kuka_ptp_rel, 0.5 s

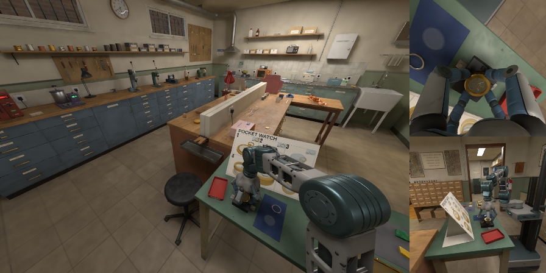R joints -11 -41 17 101 0 62 -34, 462 328 53, 0 0 -100, 9 100 0, 50, tips 0 -35 157, 35 0 157, 0 35 157, -34 0 157. Torso joints 543. Base. Camera 11 219 658, 67 53 -52, 62 -78 0

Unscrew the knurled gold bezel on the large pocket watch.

PTP_REL {A1 4.87, A2 -6.31, A3 2.12, A4 -3.04, A5 -0.28, A6 1.07, A7 -54.71}
GRIP(35.5)
